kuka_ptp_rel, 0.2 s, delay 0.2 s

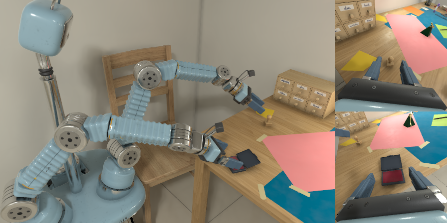R joints -69 53 -22 67 40 27 139, 446 417 53, 31 79 -53, 93 -37 0, 94. L joints 87 -4 19 89 42 34 118, 345 735 87, 67 49 -56, 59 -81 0, 52. Torso joints 247. Camera 855 -192 656, -67 54 -52, 63 78 0

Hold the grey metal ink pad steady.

R: PTP_REL {A1 -0.11, A2 2.06, A3 -0.02, A4 -0.54, A5 0.42, A6 -1.81, A7 0.65}
